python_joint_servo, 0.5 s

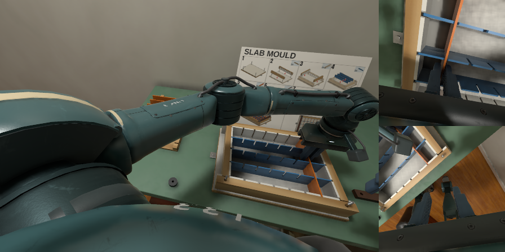R joints 100 42 -85 115 -78 98 -107, 391 -146 210, 0 0 -100, 0 -100 0, 41. L joints 78 -6 -81 48 75 -89 80, 546 -51 54, 0 0 -100, -46 89 0, 7. Torso joints 416. Base. Head 40 46. Camera 91 52 485, 53 45 -72, 64 -77 0
right.servo_j([1.742, 0.741, -1.479, 2.002, -1.366, 1.709, -1.862])
right.gripper.move(0.041)
left.servo_j([1.363, -0.105, -1.417, 0.835, 1.301, -1.559, 1.405])
left.gripper.move(0.007)
torso.move(0.416)
base.move(0.000, 0.000, 0.000)
head.move(0.698, 0.801)

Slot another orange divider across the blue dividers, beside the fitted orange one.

right.servo_j([1.742, 0.740, -1.479, 2.002, -1.365, 1.709, -1.860])
left.servo_j([1.390, -0.088, -1.398, 0.865, 1.310, -1.594, 1.414])
left.gripper.move(0.017)
